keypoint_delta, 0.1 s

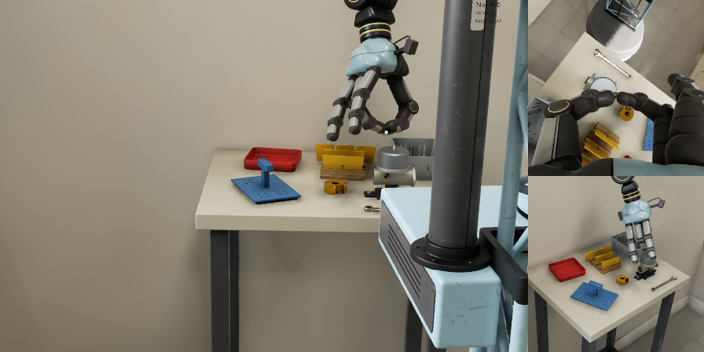R 229 437 1587, 8 87 -49, -86 -19 -48, 3, tips 0 -15 158, 30 94 176, 0 11 160, -30 99 174. Camera 1426, 0 31 95, 100 -1 0

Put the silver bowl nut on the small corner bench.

R457509449506516546519520542t500504498i500500500m500495498r500496502
